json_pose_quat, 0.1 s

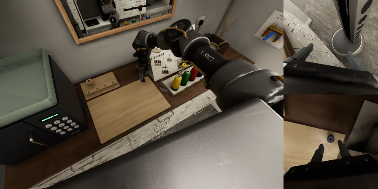R 650 -256 975, 0 0 -100, 55 -84 0, 46. L 123 201 909, -9 -66 -75, -57 65 -51, 110. Base. Head -22 57. Camera 114 -26 1622, 50 -20 -84, -37 -93 0
{"right": {"position": [0.650, -0.256, 0.975], "rotation": [0.002, 0.958, 0.287, -0.001], "gripper": 0.046}, "left": {"position": [0.123, 0.201, 0.909], "rotation": [0.145, 0.266, -0.896, 0.326], "gripper": 0.110}, "base": [0.000, 0.000, 0.000], "head": [-0.383, 0.997]}

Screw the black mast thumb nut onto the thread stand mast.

{"right": {"position": [0.651, -0.255, 0.965], "rotation": [0.002, 0.957, 0.291, -0.001]}, "left": {"position": [0.123, 0.202, 0.909]}, "head": [-0.381, 0.997]}
